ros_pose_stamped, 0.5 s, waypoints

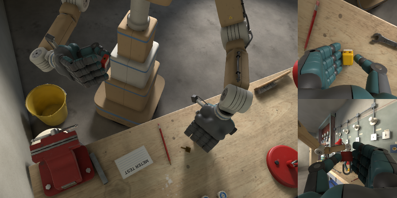R 514 43 1140, -3 91 40, 100 4 -1, 33, tips 0 -32 179, 43 26 183, 14 26 184, -14 26 184, -43 26 183. L 527 482 937, 7 -2 -100, -92 38 -7, 40, tips 0 35 180, 43 -31 183, 14 -31 183, -14 -31 183, -43 -31 183. Camera 916 290 1707, -51 -7 -86, -34 93 13
right_pose: {position: {x: 0.5142, y: 0.0431, z: 1.1397}, orientation: {x: -0.381, y: -0.391, z: -0.579, w: 0.606}}
right_gripper: {position: 0.0329}
right_thumb: {thumb_x: 0.0000, thumb_y: -0.0323, thumb_z: 0.1794}
right_index: {index_x: 0.0427, index_y: 0.0264, index_z: 0.1835}
right_middle: {middle_x: 0.0142, middle_y: 0.0264, middle_z: 0.1835}
right_ring: {ring_x: -0.0142, ring_y: 0.0265, ring_z: 0.1835}
right_little: {little_x: -0.0427, little_y: 0.0263, little_z: 0.1835}
left_pose: {position: {x: 0.5268, y: 0.4822, z: 0.9374}, orientation: {x: -0.557, y: 0.830, z: -0.029, w: 0.022}}
left_gripper: {position: 0.0405}
left_thumb: {thumb_x: 0.0000, thumb_y: 0.0354, thumb_z: 0.1800}
left_index: {index_x: 0.0427, index_y: -0.0309, index_z: 0.1834}
left_middle: {middle_x: 0.0142, middle_y: -0.0309, middle_z: 0.1834}
left_ring: {ring_x: -0.0142, ring_y: -0.0309, ring_z: 0.1834}
left_little: {little_x: -0.0427, little_y: -0.0309, little_z: 0.1834}

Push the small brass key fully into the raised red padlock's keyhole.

right_pose: {position: {x: 0.5141, y: 0.0430, z: 1.1400}, orientation: {x: -0.381, y: -0.391, z: -0.579, w: 0.606}}
right_gripper: {position: 0.0182}
right_thumb: {thumb_x: 0.0000, thumb_y: -0.0092, thumb_z: 0.1723}
right_index: {index_x: 0.0427, index_y: 0.0142, index_z: 0.1799}
right_middle: {middle_x: 0.0142, middle_y: 0.0120, middle_z: 0.1785}
right_ring: {ring_x: -0.0142, ring_y: 0.0121, ring_z: 0.1785}
right_little: {little_x: -0.0427, little_y: 0.0142, little_z: 0.1799}
left_pose: {position: {x: 0.5263, y: 0.4817, z: 0.9451}, orientation: {x: -0.557, y: 0.830, z: -0.029, w: 0.022}}
left_gripper: {position: 0.0462}
left_thumb: {thumb_x: 0.0000, thumb_y: 0.0380, thumb_z: 0.1799}
left_index: {index_x: 0.0427, index_y: -0.0340, index_z: 0.1833}
left_middle: {middle_x: 0.0142, middle_y: -0.0340, middle_z: 0.1833}
left_ring: {ring_x: -0.0142, ring_y: -0.0340, ring_z: 0.1833}
left_little: {little_x: -0.0427, little_y: -0.0347, little_z: 0.1833}
